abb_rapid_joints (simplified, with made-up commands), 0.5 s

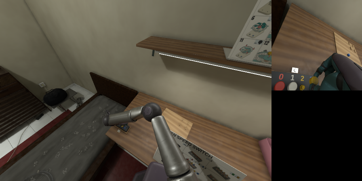R joints -50 78 48 73 93 -84 -37, 293 506 91, 0 -1 -100, 91 -40 0, 7, tips 15 32 124, 15 62 125, 7 45 63, -10 42 56, -22 42 51. Torso joints 806. Base. Camera 12 201 896, 62 38 -69, 52 -85 0
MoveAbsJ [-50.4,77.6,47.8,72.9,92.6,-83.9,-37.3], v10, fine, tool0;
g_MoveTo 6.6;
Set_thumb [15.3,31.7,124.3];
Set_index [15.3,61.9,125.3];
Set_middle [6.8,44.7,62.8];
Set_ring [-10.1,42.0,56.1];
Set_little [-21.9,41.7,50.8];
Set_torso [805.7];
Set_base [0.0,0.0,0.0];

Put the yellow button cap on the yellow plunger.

MoveAbsJ [-52.9,80.1,47.4,69.8,91.8,-83.3,-37.0], v50, fine, tool0;
g_MoveTo 0.0;
Set_thumb [16.0,46.0,119.6];
Set_index [17.2,48.2,120.6];
Set_middle [6.7,44.9,63.4];
Set_ring [-10.4,41.9,56.4];
Set_little [-21.5,41.7,50.6];
